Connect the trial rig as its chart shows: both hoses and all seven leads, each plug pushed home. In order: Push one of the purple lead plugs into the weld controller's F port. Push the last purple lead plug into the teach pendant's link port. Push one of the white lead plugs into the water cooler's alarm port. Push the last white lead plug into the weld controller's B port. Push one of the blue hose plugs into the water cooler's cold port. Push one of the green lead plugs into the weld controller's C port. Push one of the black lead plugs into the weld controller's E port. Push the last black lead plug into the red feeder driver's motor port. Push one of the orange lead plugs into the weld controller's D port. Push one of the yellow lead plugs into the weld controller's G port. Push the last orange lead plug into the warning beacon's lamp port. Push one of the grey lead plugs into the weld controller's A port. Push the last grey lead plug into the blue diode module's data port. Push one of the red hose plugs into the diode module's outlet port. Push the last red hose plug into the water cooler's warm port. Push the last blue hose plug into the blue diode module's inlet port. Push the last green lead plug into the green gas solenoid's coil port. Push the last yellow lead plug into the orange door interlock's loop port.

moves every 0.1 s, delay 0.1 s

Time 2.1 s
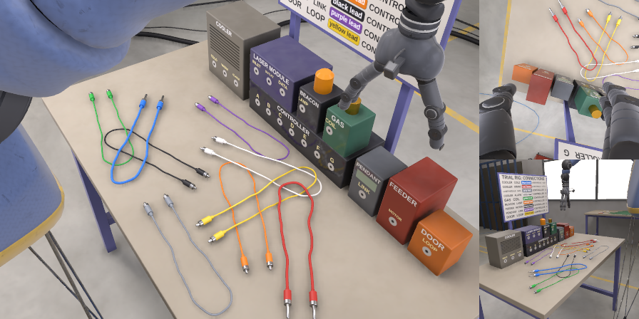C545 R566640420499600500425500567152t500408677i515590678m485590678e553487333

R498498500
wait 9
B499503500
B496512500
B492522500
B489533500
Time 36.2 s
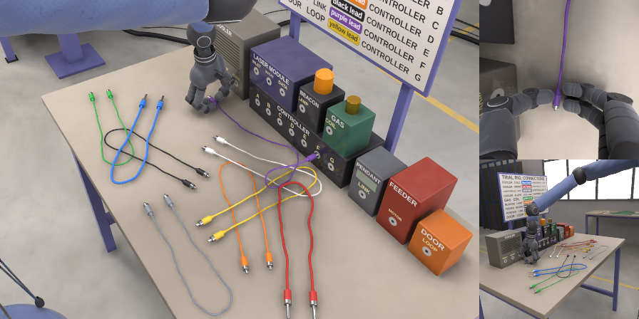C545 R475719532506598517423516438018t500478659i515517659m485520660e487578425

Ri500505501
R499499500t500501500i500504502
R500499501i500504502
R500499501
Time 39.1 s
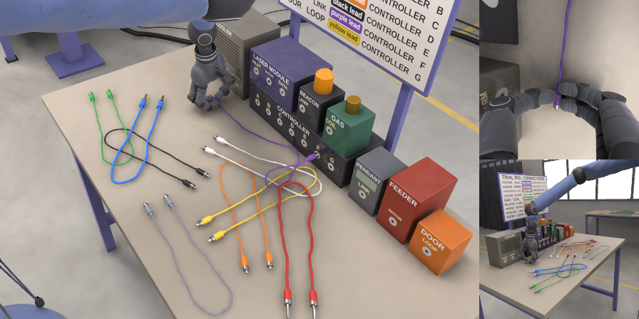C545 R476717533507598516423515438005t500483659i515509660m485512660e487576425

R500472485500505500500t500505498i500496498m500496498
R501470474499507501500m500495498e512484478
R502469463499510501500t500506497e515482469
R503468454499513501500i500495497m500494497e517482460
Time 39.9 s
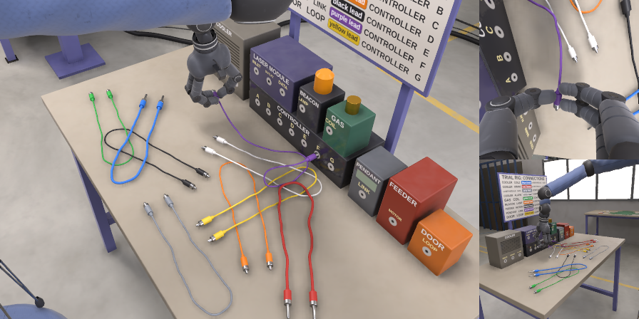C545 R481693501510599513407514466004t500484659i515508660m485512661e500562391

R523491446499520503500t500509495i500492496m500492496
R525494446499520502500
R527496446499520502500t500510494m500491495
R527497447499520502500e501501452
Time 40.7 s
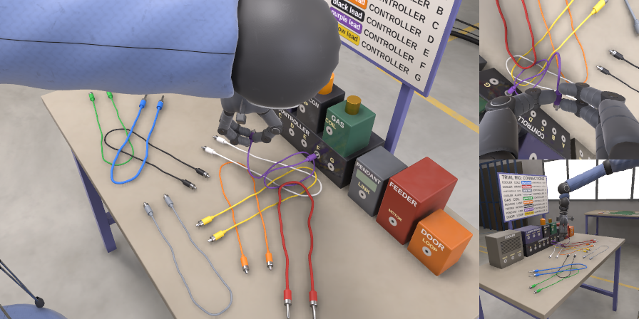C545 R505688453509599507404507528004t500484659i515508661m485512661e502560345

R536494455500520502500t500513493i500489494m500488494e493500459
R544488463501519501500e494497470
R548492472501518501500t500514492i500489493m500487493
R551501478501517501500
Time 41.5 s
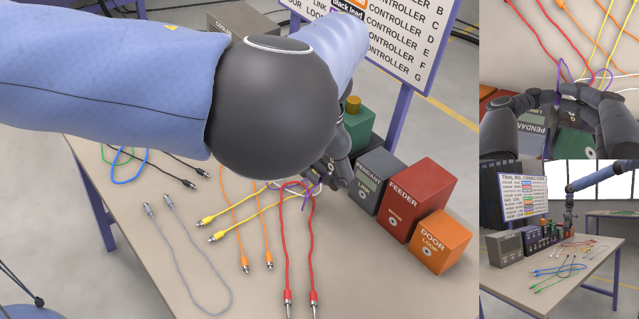C545 R544695426506600505433500574003t500484659i515508661m485512661e500563332

R520528495501508498500
R515521500501505498500
R510513503500502499500
R506507504
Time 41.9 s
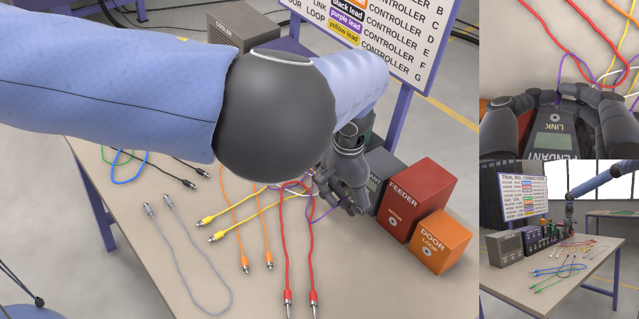C545 R553707424507600505442500581003t500484659i515508661m485512661e500568337

R502503503500500499500
hold
hold
hold
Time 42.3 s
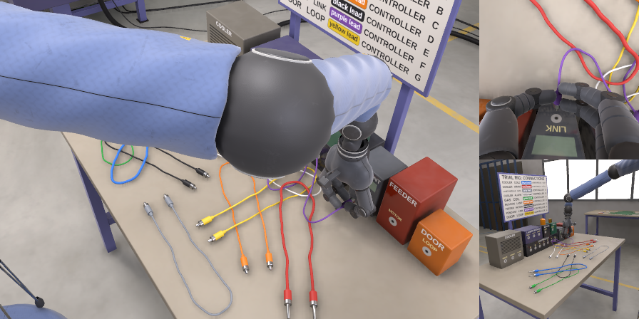C545 R555709425507600505442500581003t500484659i515508661m485512661e500569338

R500498501
R502498502
R502498503
R502498503
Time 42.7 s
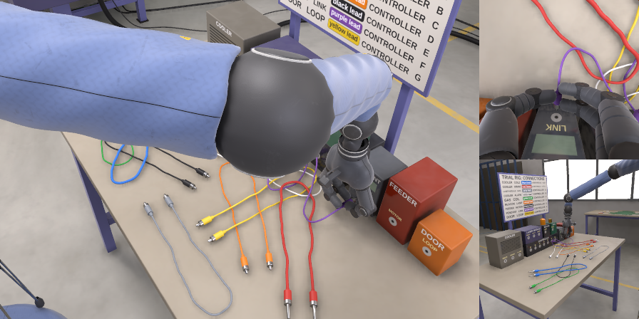C545 R556709426507600505442500581003t500484659i515508661m485512661e501569339

R502498503500499500500
R503498503
R503498503
R502498503
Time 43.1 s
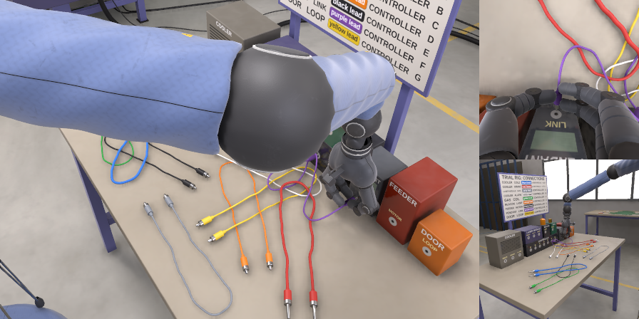C545 R558709427507600505441500581003t500484659i515508661m485512661e501570342

R502498502
R502498502
R502498502
R503498502
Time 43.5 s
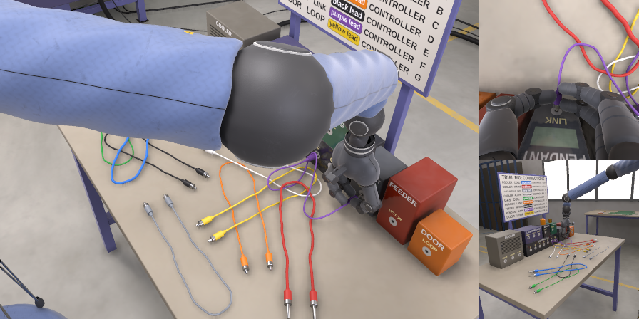C545 R559709429507600505441500581003t500484659i515508661m485512661e501570343

R503498503
R503498503
R503498503
R504497504
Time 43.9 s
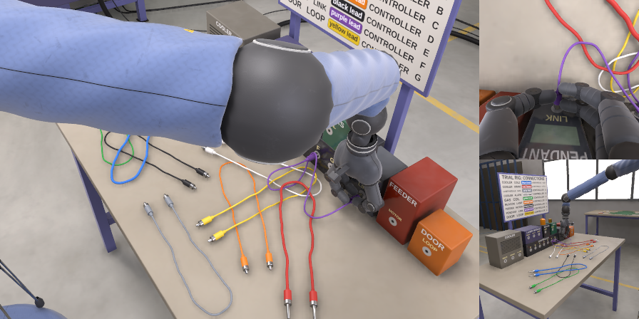C545 R560709429507600505441500581003t500484659i515508661m485512661e501570345

R505497505
R506498505
R504497504
hold
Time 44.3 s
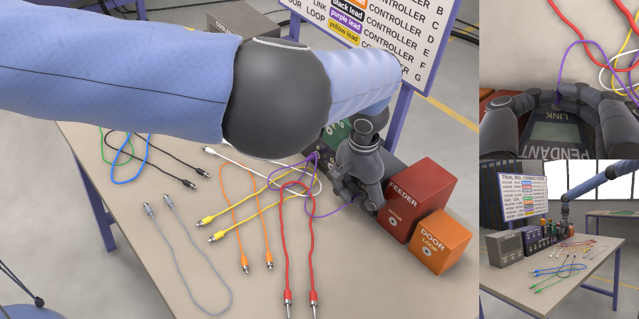C545 R561709430507600504441500581003t500484659i515508661m485512661e501571346

hold
hold
R501497502t500512493i500491494m500489494
R499497500t500504496i500500497m500498497
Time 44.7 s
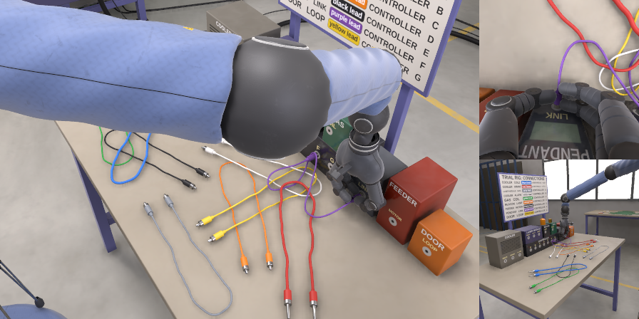C545 R561709430507600505441500581003t500484659i515508661m485512661e501571346

R499496500t500495499i500509499m500507498
R499494500t500492501i500513500m500509499
R497491499t500490502i500513500m500510500
R495489498t500495500i500508500e501495501
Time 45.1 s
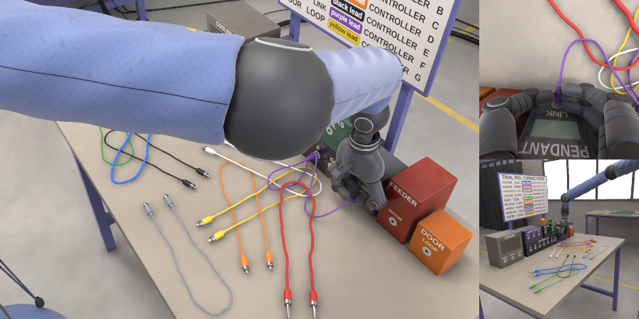C545 R561708430507600505441500581020t500477660i515519660m485520660e501570344

R491483496500497500500t500499499i500503500m500503500
R486477497500494500500
R476481505500489500500
R466488518500483501500
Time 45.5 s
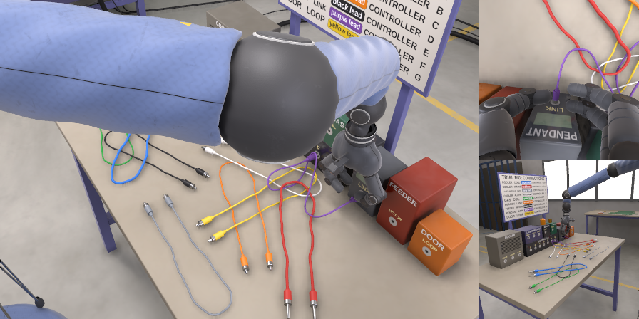C545 R555700430507600506433500574024t500476659i515523660m485523660e501565339

R459494529500477501500
R455497537500472501500e503498519
R454499539500468501500e504497525
R455498538500466501500e503498525
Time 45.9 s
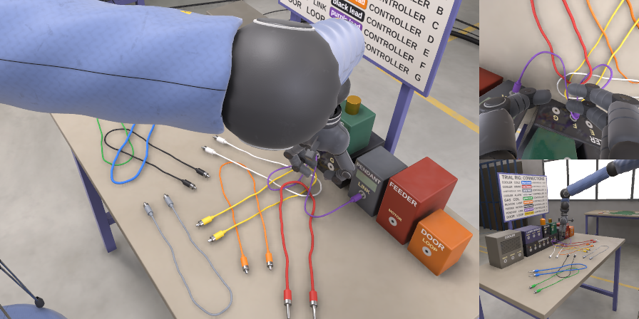C545 R536699445503600508409500541024t500476659i515523660m485523660e502563345

R454498538501465502500e503499528
R454498538501464502500e503498533
R455498539500464501500e502499537
R455498539500464501500e501497541
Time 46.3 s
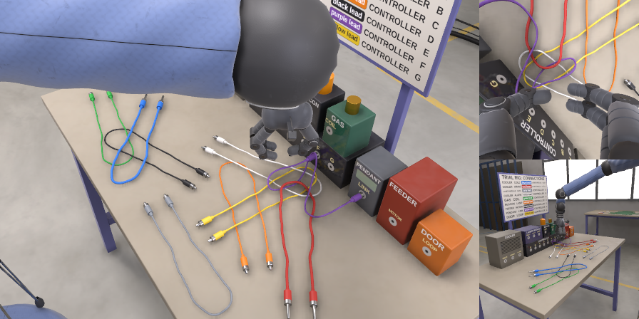C545 R516699462497600508401498486024t500476659i515523660m485523660e503562359

R454499539500465502500
R455499539499467501500
R456501537499469501500
R458503535500473501500e495500548
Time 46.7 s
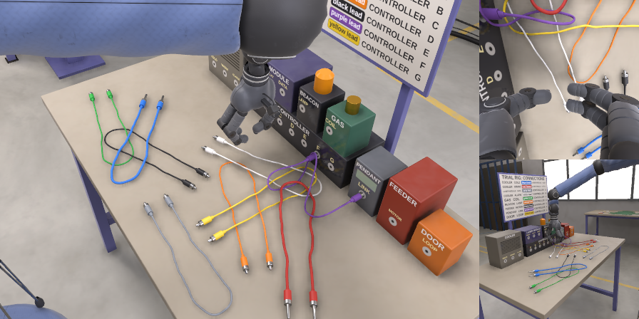C545 R496700479491600504421496438024t500476659i515523660m485523660e502560380

R465510529500478501500
R474516522500483501500
R484520513500489500500
R494520505500493500500
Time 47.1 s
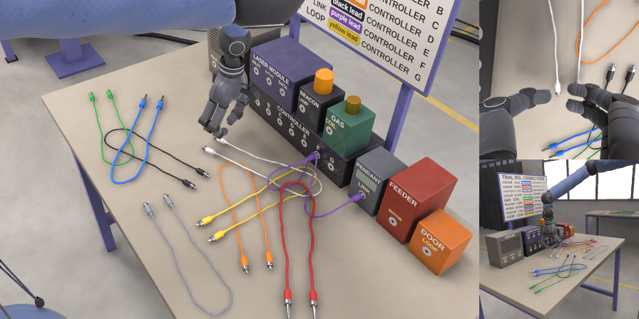C545 R484707489490599501441495420024t500476659i515523660m485523660e499563395

R498514500
R499507499
R498502500
hold
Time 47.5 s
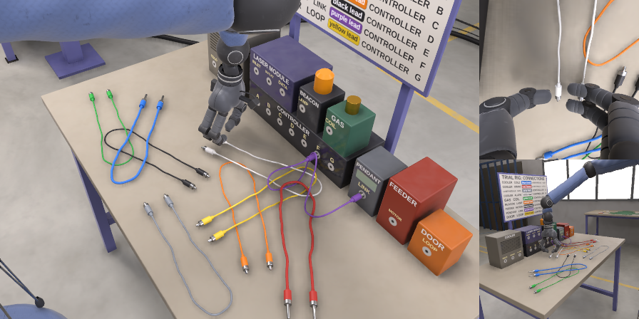C545 R484712489489599501443494418024t500476659i515523660m485523660e499566397

hold
hold
R499500500
R499502499
R499504499500499499500
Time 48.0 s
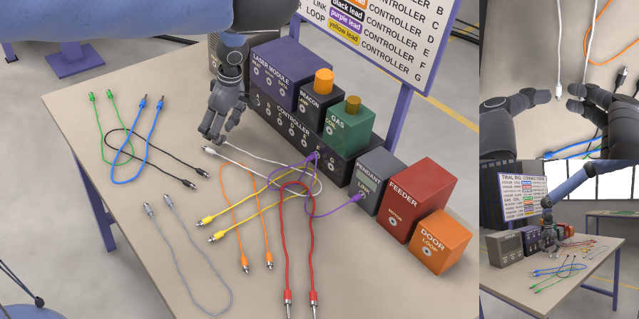C545 R484712489489599501443495418024t500476659i515523660m485523660e499566397

R499504500
R498503501
R498503500500499500500
R499504500
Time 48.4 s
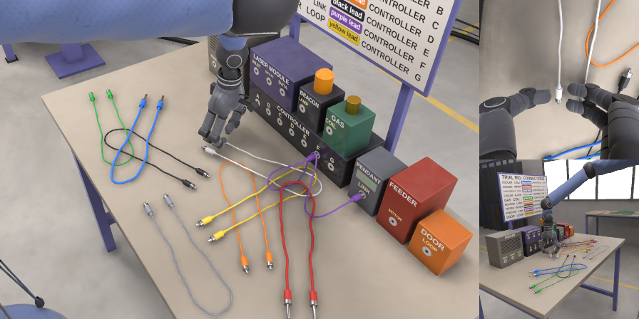C545 R484715489490599501444495417024t500476659i515523660m485523660e498568398

R500504500
R499503500
R499503500500500499500
R499504500
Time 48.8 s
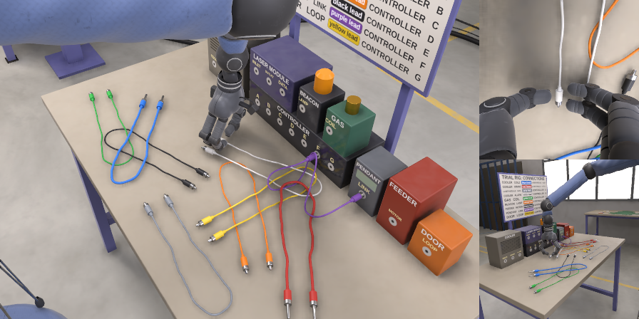C545 R484717489490599501445495417024t500476659i515523660m485523660e498569398

R499504500
R499503499
hold
hold
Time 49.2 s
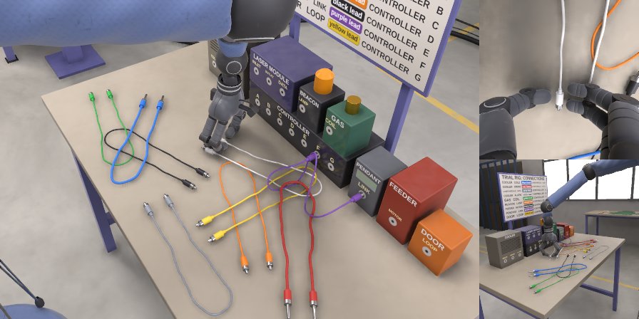C545 R484719489490600501445495417024t500476659i515523660m485523660e498570399

hold
hold
hold
hold
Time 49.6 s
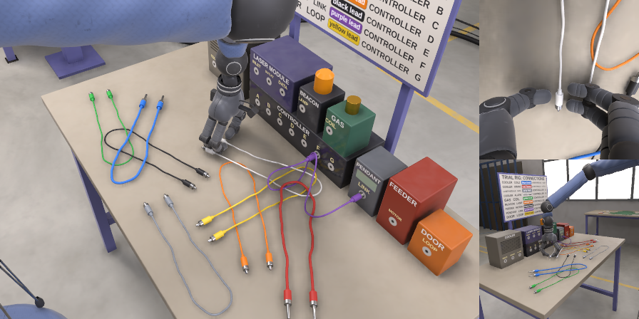C545 R484719489490600501445495417024t500476659i515523660m485523660e498570399

Rt500506500i500495500m500495500
hold
Rt500505500i500495500m500495500
Rt500503500i500495500m500495500
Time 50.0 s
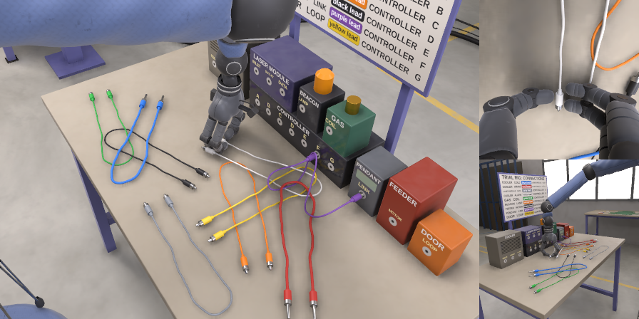C545 R484719489490600501445495417014t500481659i515518660m485518660e498570399

Rt500503500i500495500m500495500
Rt500503500i500495500m500495500
Rt500504500i500495500m500495500
Rt500499500i500495500m500501500
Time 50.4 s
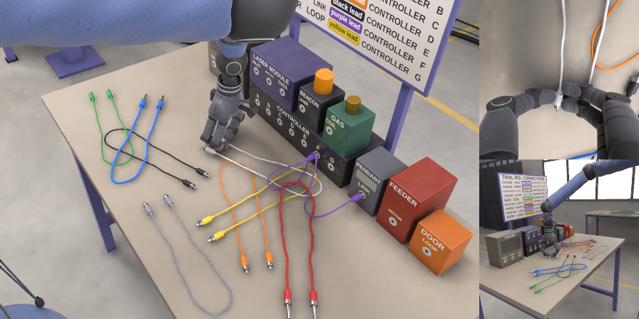C545 R484719489490600501445495417006t500485659i515512660m485513660e498570399

Ri500495500m500501500
Rt500501499i500499499m500499499
Rt500504498i500499498m500496499
hold
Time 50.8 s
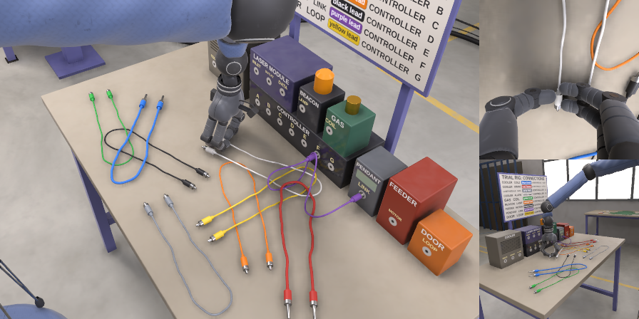C545 R484719489490600501445495417005t500484659i515510660m485513660e498570399

hold
R498493500t500504498i500498499
R498487500m500496498
R499480501500504500500t500505498i500497499e502491498
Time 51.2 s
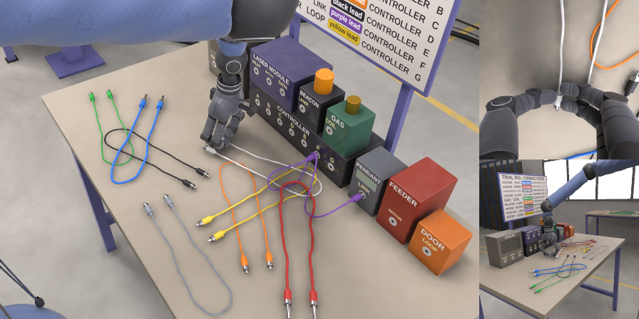C545 R484717489490600501445495417005t500485659i515510660m485513660e498569398

R499474503500510500500t500505497i500496498m500495497e502488497
R498470508500517500500t500506497
R497469513500524500500i500496498m500494498
R495474520500530500500t500507496i500495497m500494497
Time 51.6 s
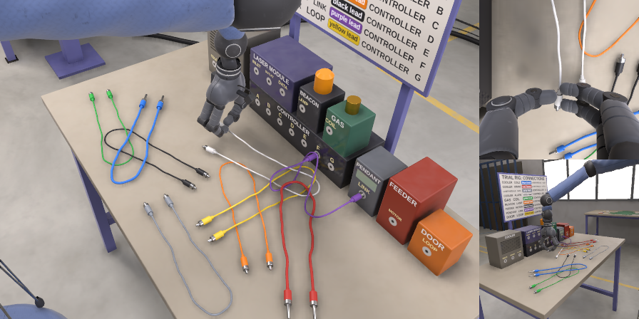C545 R484705493491600503425496434004t500485659i515510660m485513660e499564395

R495477527501534499500m500493497
R493484530500536499500t500508495i500494497
R490490530500536499500m500492496e494509520
R489494530500535499500e493509522
